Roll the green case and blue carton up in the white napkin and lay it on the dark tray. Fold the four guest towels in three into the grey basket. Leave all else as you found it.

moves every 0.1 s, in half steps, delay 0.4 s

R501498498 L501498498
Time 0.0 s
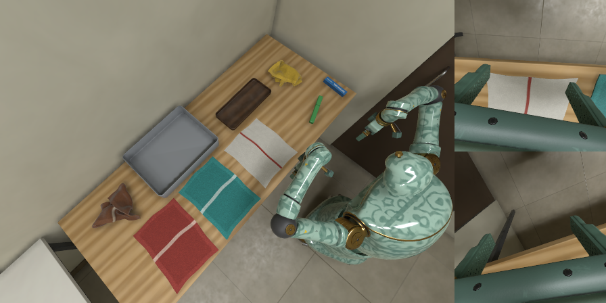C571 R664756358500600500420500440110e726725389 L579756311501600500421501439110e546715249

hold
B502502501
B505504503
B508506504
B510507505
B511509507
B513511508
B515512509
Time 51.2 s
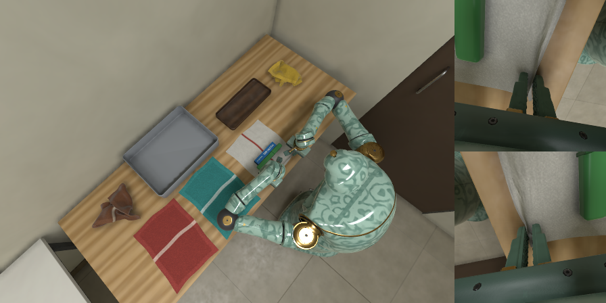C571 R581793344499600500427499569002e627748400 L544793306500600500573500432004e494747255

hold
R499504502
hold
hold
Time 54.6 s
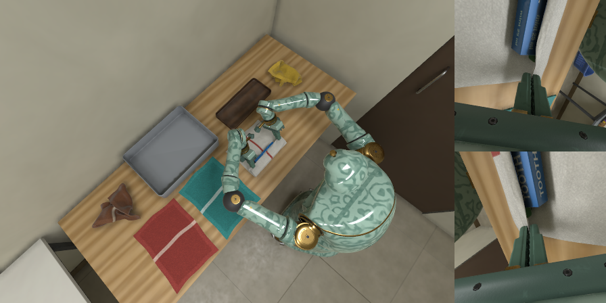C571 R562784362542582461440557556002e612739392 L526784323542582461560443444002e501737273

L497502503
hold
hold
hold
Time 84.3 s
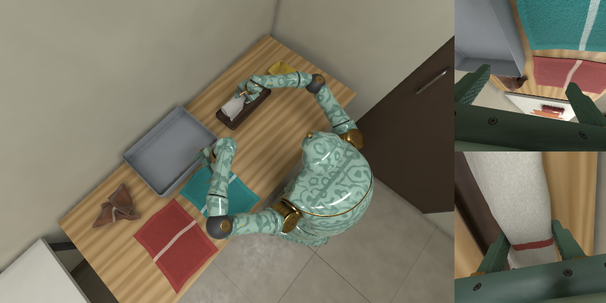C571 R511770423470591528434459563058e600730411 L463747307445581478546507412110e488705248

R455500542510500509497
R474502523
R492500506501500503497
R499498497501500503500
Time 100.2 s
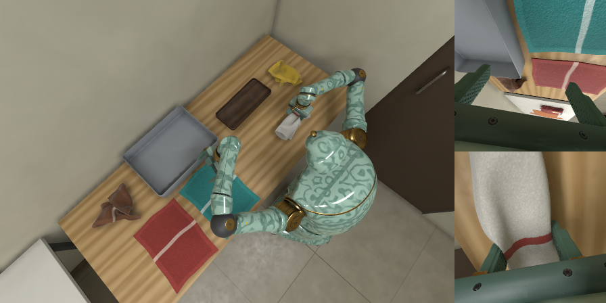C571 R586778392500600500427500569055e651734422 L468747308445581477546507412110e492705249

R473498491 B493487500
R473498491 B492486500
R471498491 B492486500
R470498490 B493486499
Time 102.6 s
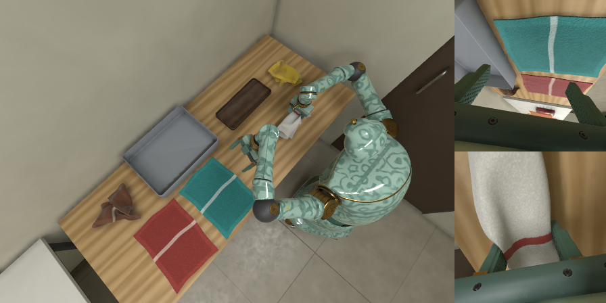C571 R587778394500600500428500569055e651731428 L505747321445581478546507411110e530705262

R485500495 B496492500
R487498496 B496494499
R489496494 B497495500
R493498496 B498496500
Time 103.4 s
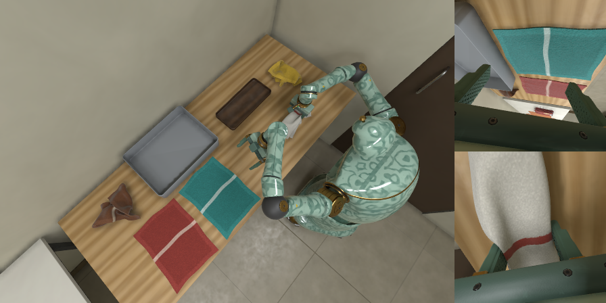C571 R588778394500600500428500569055e652731428 L513747324445581478546507411110e537705264

R500500500
hold
hold
hold
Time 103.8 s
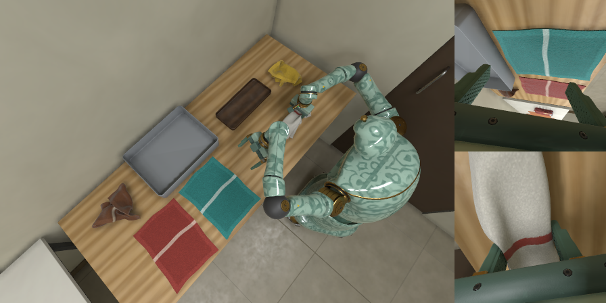C571 R588778394500600500428500569055e652731428 L514747324445581478546507411110e538705265

R501498479
R501498458
R498498441
R497500434
R495500439
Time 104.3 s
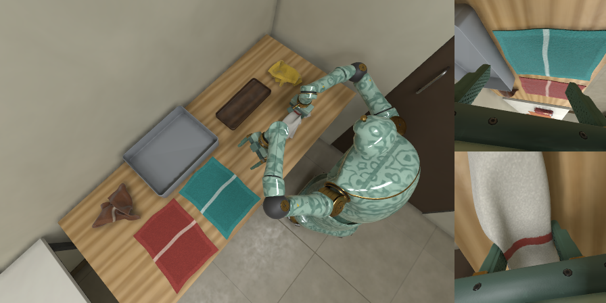C571 R587778394500600500428500569055e652731428 L514747324445581478546507411110e538705265

R493502449
R490506465
R487514477
R485526487
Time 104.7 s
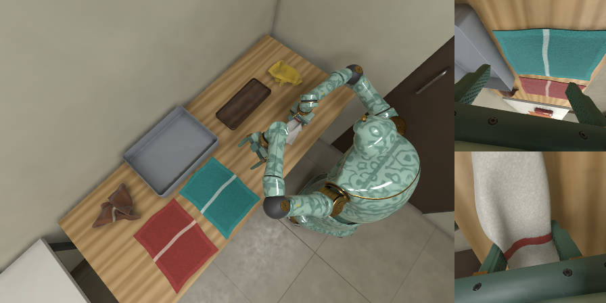C571 R587778382500600500428500569055e646731424 L514747324445581478546507411110e538705265

R485536495
R487536502
R487530506
R488524511
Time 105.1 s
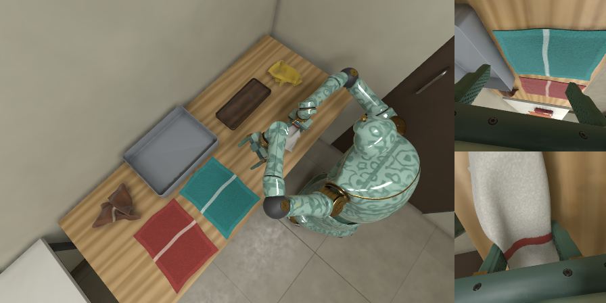C571 R584781375500600500428500569055e641732421 L514747324445581478546507411110e538705265

R487520515
R484516518
R482512517
R485508514
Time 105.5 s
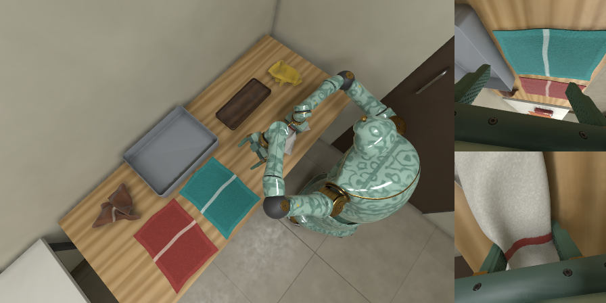C571 R581788376500600500428500569055e639737420 L514747324445581478546507411110e538705265

R488504511
hold
hold
hold
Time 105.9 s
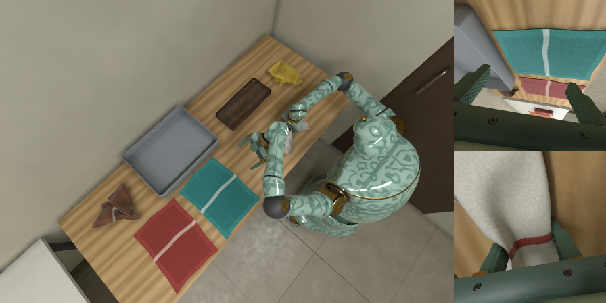C571 R577792380500600500428500569055e638739420 L514747324445581478546507411110e538705265

hold
R500498500500500500525
hold
hold
hold
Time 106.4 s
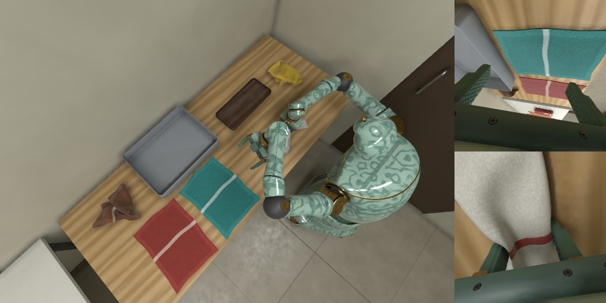C571 R576792381500600500428500569055e637739420 L514747324445581478546507411110e538705265

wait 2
R503490499 L511504504503498497494
R503480499 L523508507506496494482
R502468501 L535514514508494488500
R502464501 L545520517511494485490
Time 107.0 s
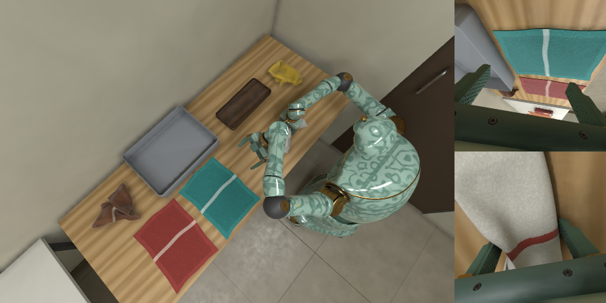C571 R576792381500600500428500569080e637739420 L514747324445581478546507411110e538705265

R502464501 L553524519512492483500
R502468501 L556526521512492483491
R502470501 L558528523512492483500
R504476501 L559530526513490481492
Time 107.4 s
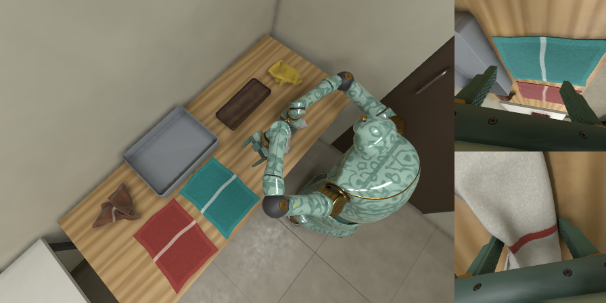C571 R576788381500600500428500569080e638737419 L518749326450584479548508413092e537706266

R508482502 L563532525513490481500
R513488504500500500492 L565534526511490480492
R530490506 L568536529511490480500
R547490509500500500489e532502525 L572540530513490481493
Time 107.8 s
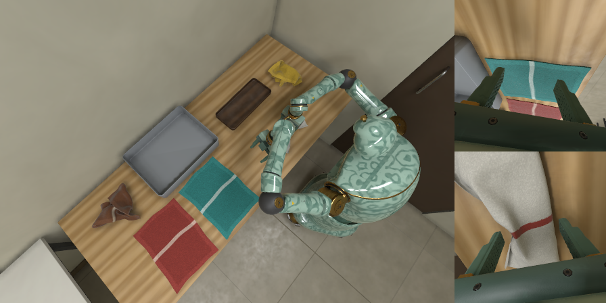C571 R576782381500600500428500569080e638732419 L529755330461591484554509417073e535710269

R566490511e546506534 L576542531513490481500
R578492513500500500487 L580544532511490478495
R590494515 L582546533511488478500
R594496516499500497494 L582548533511488480497
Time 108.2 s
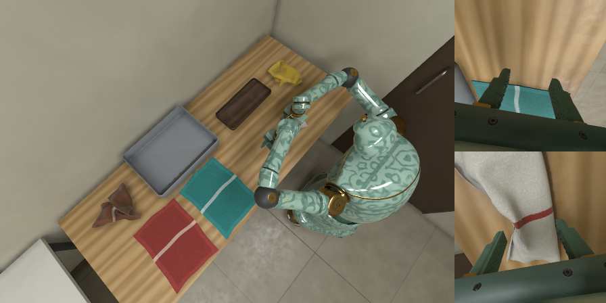C571 R580779382500600500428500569072e641730420 L543762336475596489562507422057e531717276

R580496514 L568538529508492484500
R558498509 L548526520506494487500
R532498504 L525514508e498530514
L510506501503500497500
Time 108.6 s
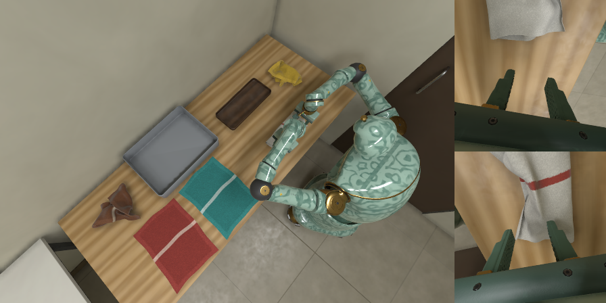C571 R595777385499600500428499569048e653731428 L559771343490599496569504428045e528728285

L502500501
R501500498
R501500498 L500498500500498500500
R497500497500510500500 L504502499500490500500
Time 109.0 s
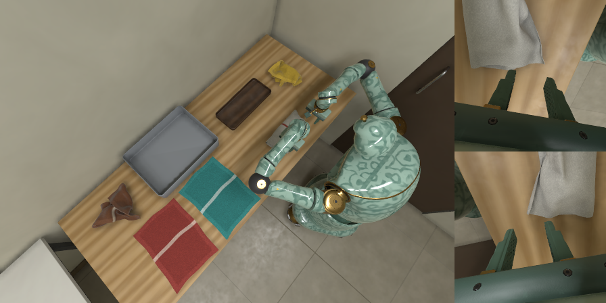C571 R608777387500600500428500569042e663732433 L570777347499600500573500431042e528737291

R493502496500520500497 L508504502500480500497
R491506495502530501500 L513506504500472500500
R489508494502534501500 L515508507499466502500
R489510494500536500500 L515510505501464503500
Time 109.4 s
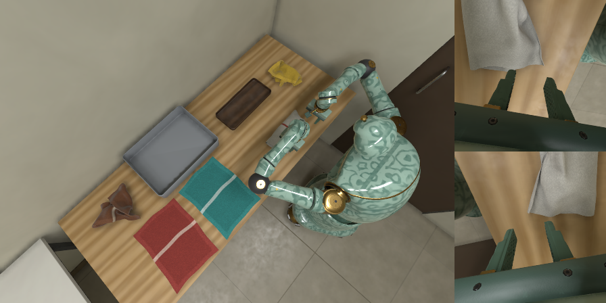C571 R608777387500600500428500569042e663732433 L570777347500600500573500431042e528737291

R491512495499534502497 L515510505502466501500
R491514495499530502500 L513512504502470501500
R494514494500526500500 L511514504500474500497
R493514496500522500500 L510514503500478500500
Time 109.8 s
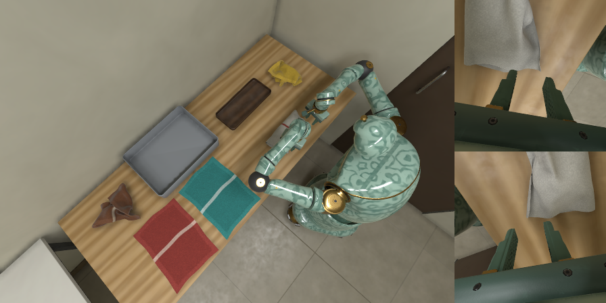C571 R606778386500600500442500582039e661733432 L572779348500600500584500446039e528739294

R495514496500518500500 L508514502500482500500
R497516497500514500500 L506516502500486500500
R499518497500510500500 L504518501500490500500
R501518498 L504518499
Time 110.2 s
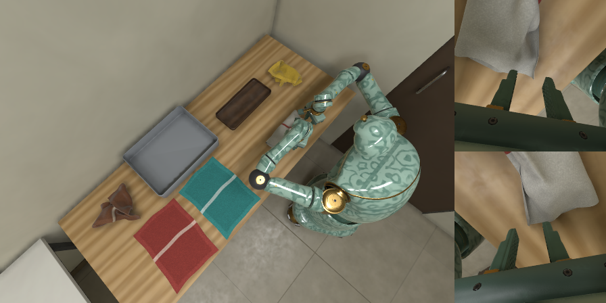C571 R604781385500600500462500593036e659737432 L575782349500600500594500467036e529743297

R501520498 L503520499
R500522500 L502522501
R500522500 L500522500
R503518499 L501520498
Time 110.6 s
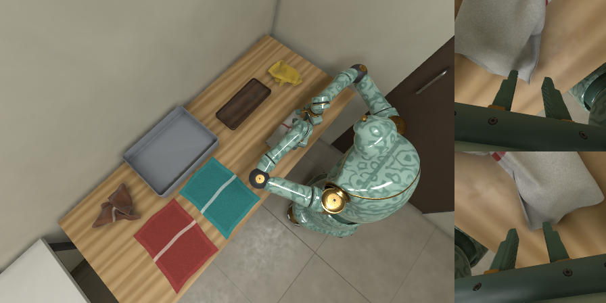C571 R603785385500600500473500596036e657739432 L576785350500600500597500478036e529746298

R503514499 L501514498
R501510498 L501510498
R500508500 L500508500
R501506498 L500508500
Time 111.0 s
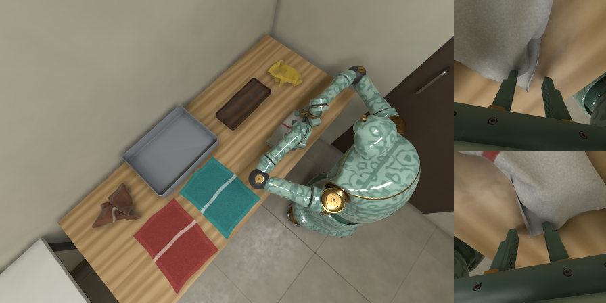C571 R603790385500600500473500596036e657742432 L576790350500600500598500478036e529749298

R501506498 L503508499
R500508500
hold
hold
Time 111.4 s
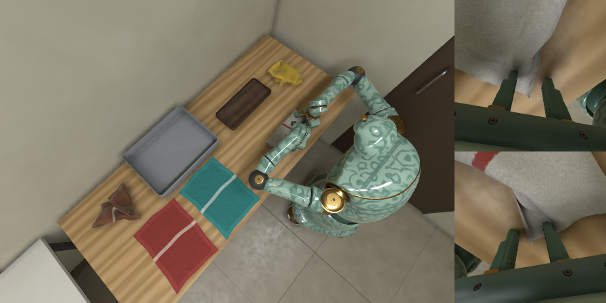C571 R603792385500600500473500596036e657744432 L576793350500600500598500478036e529750298

R500506500498500499497 L500506500499500497497
R500504500498500499495 L498504499499500497495
hold
R500504500498500499496 L501504498500500500496
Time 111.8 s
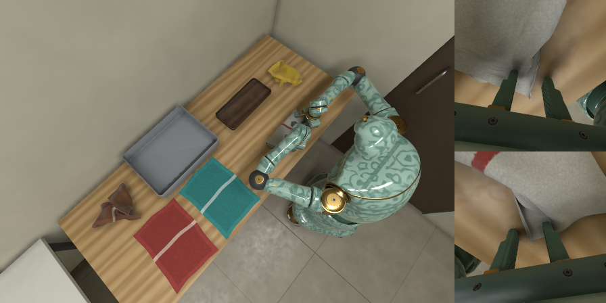C571 R603792385500600501473499596036e657744432 L576793350499600500598501478036e529750298

L498504499
R502504501498500499495 L498504499498500499495
R501504503
R499504502498500499492 L500504500499500497492
